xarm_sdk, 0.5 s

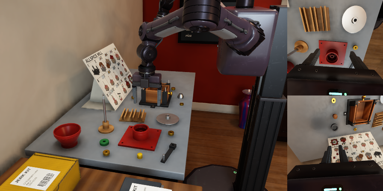R 478 -299 302, 24 20 -95, -1 98 20, 20. L 427 252 138, 0 0 -100, -100 5 0, 90. Base. Camera 252 1127 553, 19 -90 -40, -98 -21 -1
right.set_servo_cartesian([478.3, -299.0, 301.8, 167.9, 13.7, 177.7])
right.set_gripper_position(155)
left.set_servo_cartesian([426.8, 251.6, 137.6, 179.9, -0.1, -92.6])
left.set_gripper_position(695)
base.move(0.0, 0.0, 0.0)

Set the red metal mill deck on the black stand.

right.set_servo_cartesian([478.7, -298.6, 302.0, 167.9, 13.7, 177.7])
left.set_servo_cartesian([440.9, 324.2, 96.5, 179.9, -0.1, -93.2])
base.move(-0.1, 0.0, 0.0)
